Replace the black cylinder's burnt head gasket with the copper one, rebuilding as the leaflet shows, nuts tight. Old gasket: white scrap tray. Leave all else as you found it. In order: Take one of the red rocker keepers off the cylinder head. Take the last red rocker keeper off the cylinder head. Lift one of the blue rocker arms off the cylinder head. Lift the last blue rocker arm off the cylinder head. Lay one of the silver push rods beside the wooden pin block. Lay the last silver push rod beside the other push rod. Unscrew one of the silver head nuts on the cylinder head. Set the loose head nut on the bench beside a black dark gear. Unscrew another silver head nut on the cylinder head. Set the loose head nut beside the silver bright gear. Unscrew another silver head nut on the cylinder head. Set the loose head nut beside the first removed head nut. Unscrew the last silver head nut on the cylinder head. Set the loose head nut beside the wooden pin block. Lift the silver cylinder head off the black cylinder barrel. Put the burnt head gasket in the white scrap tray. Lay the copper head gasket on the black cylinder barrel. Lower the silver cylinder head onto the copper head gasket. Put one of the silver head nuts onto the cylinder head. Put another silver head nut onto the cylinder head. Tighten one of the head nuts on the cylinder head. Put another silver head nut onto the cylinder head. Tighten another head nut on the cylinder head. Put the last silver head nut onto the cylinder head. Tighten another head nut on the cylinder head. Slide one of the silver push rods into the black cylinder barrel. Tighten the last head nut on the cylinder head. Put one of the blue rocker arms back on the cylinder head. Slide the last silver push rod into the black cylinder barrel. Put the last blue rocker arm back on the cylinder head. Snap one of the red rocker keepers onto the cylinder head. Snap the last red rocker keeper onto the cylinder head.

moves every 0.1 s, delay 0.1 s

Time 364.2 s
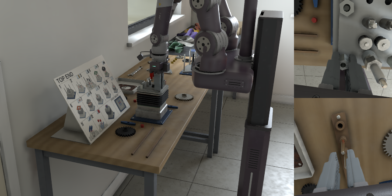C522 R518647720500600500593500464017e547529699 L513636621500600500546500589016e529512607

hold
hold
R501511500 L500498499500496500510
R501522500501499500500 L500498500500489500509
R501521500 L500499500499471500500
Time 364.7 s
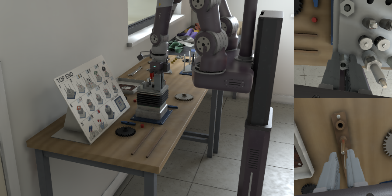C522 R518649720500600500593500464017e546531700 L513636621500600500544500590026e529512607

R501513499 L501500499499453500500
R501506499 L501499499500445500500
R501501499500500500483 L501499499500443500500
L501499499499443500500
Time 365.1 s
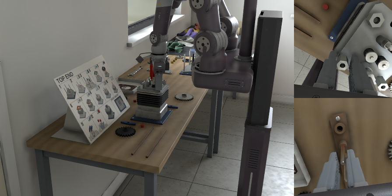C522 R518656720500600500594500465017e544536701 L513635621500600500485500599025e529512607

L501500499499444501500
L501500499500443501500
L501499499500443500500
L501499499500444500500
